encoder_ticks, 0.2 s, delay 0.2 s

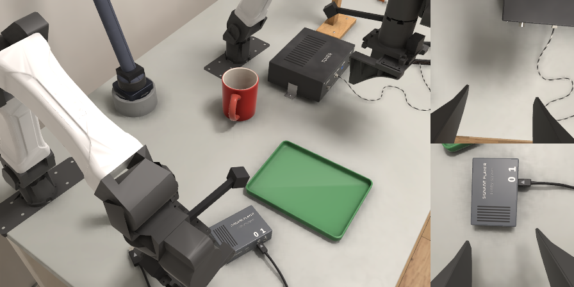R joints 3 17 102 57 68 96, 416 -179 74, 5 37 -93, 100 -5 3, 75. L joints 0 23 74 81 89 0, 398 296 129, 3 -1 -100, 1 100 -1, 75. Camera 673 -446 695, -47 50 -73, 74 67 -1
2080,2245,3209,2694,2825,3144,75,2052,2314,2893,2967,3066,2049,75

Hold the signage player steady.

2081,2244,3259,2637,2808,3208,75,2052,2314,2893,2967,3066,2049,75
